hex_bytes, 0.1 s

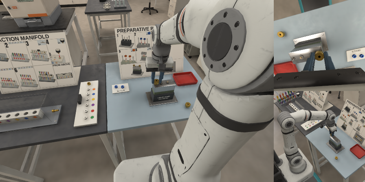R 95 433 462, 0 100 0, -100 0 -3, 25. Camera 1423, 0 74 67, 100 0 0

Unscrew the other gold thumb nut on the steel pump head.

8047FB7FF8007FD53ACE6
